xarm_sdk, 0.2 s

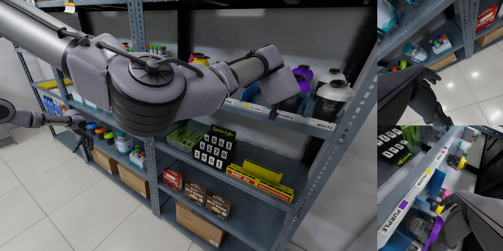R 605 -687 1352, 82 -52 -23, 54 84 0, 96, tips 15 -11 123, 26 105 124, 5 106 125, -16 106 122, -40 102 103. L 330 263 858, -50 0 -87, -85 -18 49, 96, tips 15 12 123, 26 -105 124, 5 -106 125, -16 -106 122, -40 -102 103. Base. Camera -61 -695 1529, 75 43 -50, 51 -86 3
right.set_servo_cartesian([605.4, -687.4, 1352.3, 179.7, 76.4, 147.3])
right.set_gripper_position(850)
right.move_thumb(14.7, -11.4, 123.3)
right.move_index(25.9, 105.3, 124.2)
right.move_middle(5.0, 106.1, 125.1)
right.move_ring(-16.1, 106.4, 121.7)
right.move_little(-39.6, 101.5, 103.5)
left.set_servo_cartesian([330.1, 262.8, 857.8, 150.6, 5.2, -81.1])
left.set_gripper_position(850)
left.move_thumb(15.0, 12.0, 123.1)
left.move_index(25.9, -105.4, 124.4)
left.move_middle(5.0, -106.2, 125.3)
left.move_ring(-16.1, -106.4, 121.7)
left.move_little(-39.7, -102.0, 103.2)
base.move(0.0, 0.0, 0.0)

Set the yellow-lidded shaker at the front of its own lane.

right.set_servo_cartesian([596.5, -686.4, 1356.6, 183.2, 76.5, 150.5])
right.move_thumb(14.7, -11.9, 123.4)
right.move_index(25.5, 105.4, 124.2)
right.move_middle(5.0, 105.9, 125.0)
right.move_ring(-16.4, 105.9, 121.6)
right.move_little(-39.3, 101.9, 103.3)
left.set_servo_cartesian([329.9, 262.6, 857.7, 150.6, 5.2, -81.1])
